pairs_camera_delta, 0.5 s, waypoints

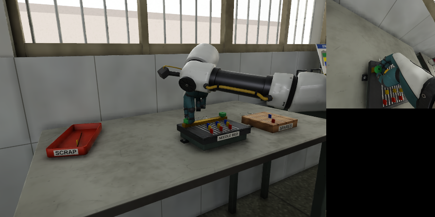R 92 40 667, 4 97 25, -2 -25 97, 10, tips 16 42 120, 22 75 126, 6 59 122, -10 41 57, -22 41 51. Base. Camera 267, -4 -97 -23

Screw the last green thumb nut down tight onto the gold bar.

position x=-1 y=-4 z=-1 rotation rx=+2.8 ry=-0.9 rz=+1.5 grip=+18 thumb thumb_x=-1 thumb_y=-14 thumb_z=+2 index index_x=+0 index_y=+8 index_z=+0 middle middle_x=+0 middle_y=+12 middle_z=+1 ring ring_x=+0 ring_y=-1 ring_z=+2 little little_x=+0 little_y=-1 little_z=+2 | base forward=+0 left=+0 turn_left=+0.1
